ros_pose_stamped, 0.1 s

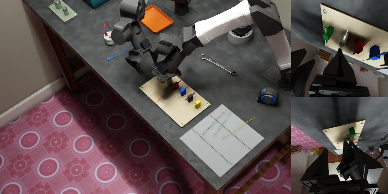R 440 -85 891, 1 58 -82, -100 1 0, 75. L 418 -13 846, 47 -22 -85, -1 97 -26, 1. Camera 947 675 1933, -32 -50 -81, -77 63 -9
right_pose: {position: {x: 0.4403, y: -0.0846, z: 0.8910}, orientation: {x: -0.670, y: 0.678, z: 0.213, w: 0.215}}
right_gripper: {position: 0.0750}
left_pose: {position: {x: 0.4181, y: -0.0125, z: 0.8458}, orientation: {x: -0.036, y: 0.962, z: -0.125, w: 0.242}}
left_gripper: {position: 0.0008}

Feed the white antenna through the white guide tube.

right_pose: {position: {x: 0.4403, y: -0.0846, z: 0.8910}, orientation: {x: -0.670, y: 0.677, z: 0.213, w: 0.216}}
left_pose: {position: {x: 0.4181, y: -0.0124, z: 0.8460}, orientation: {x: -0.036, y: 0.962, z: -0.125, w: 0.241}}
left_gripper: {position: 0.0003}
